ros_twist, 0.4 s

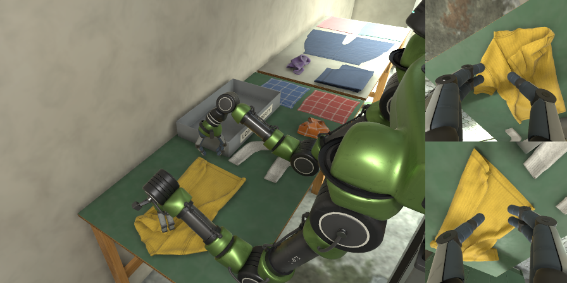R 672 -129 145, 0 0 -100, -70 -71 0, 40, tips 0 -29 146, 12 28 147, -12 28 147. L 593 234 147, 1 0 -100, 86 -51 0, 39, tips 0 29 145, 12 -28 147, -12 -28 147. Base. Camera 39 663 1004, 48 -61 -62, -80 -59 -4

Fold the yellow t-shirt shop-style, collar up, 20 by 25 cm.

right_twist: {linear: {x: -0.145, y: -0.034, z: 0.070}, angular: {x: 0.00, y: 0.00, z: 0.00}}
right_gripper: {position: 0.040}
right_thumb: {thumb_x: 0.000, thumb_y: 0.000, thumb_z: 0.000}
right_index: {index_x: 0.000, index_y: 0.000, index_z: 0.000}
right_middle: {middle_x: 0.000, middle_y: 0.000, middle_z: 0.000}
left_twist: {linear: {x: -0.112, y: -0.100, z: 0.087}, angular: {x: -0.01, y: 0.01, z: -0.13}}
left_gripper: {position: 0.040}
left_thumb: {thumb_x: 0.000, thumb_y: 0.000, thumb_z: 0.000}
left_index: {index_x: 0.000, index_y: 0.000, index_z: 0.000}
left_middle: {middle_x: 0.000, middle_y: 0.000, middle_z: 0.000}
cmd_vel: {linear: {x: 0.000, y: 0.000}, angular: {z: 0.000}}
